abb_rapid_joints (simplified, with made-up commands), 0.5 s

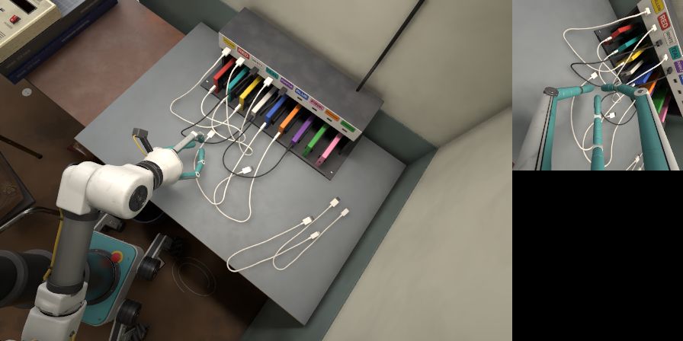R joints -22 0 -5 137 -13 -72 80, 440 -280 89, 69 -13 -72, 11 -95 28, 17, tips 0 -15 199, 13 7 199, -13 7 199. Torso joints 465. Base. Camera 180 -464 841, 32 3 -95, 33 -94 8
MoveAbsJ [-21.8,0.3,-5.3,136.9,-12.8,-72.0,80.4], v10, fine, tool0;
g_MoveTo 16.6;
Set_thumb [0.0,-14.9,199.5];
Set_index [12.8,7.5,199.2];
Set_middle [-12.5,7.2,199.2];
Set_torso [464.7];
Set_base [0.0,0.0,0.0];

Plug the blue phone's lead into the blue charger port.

MoveAbsJ [-11.2,5.1,-7.1,133.1,-3.8,-95.1,75.8], v100, fine, tool0;
g_MoveTo 17.5;
Set_thumb [0.0,-15.1,198.9];
Set_index [12.9,7.8,199.1];
Set_middle [-12.9,7.5,199.3];
Set_base [0.1,0.1,0.0];
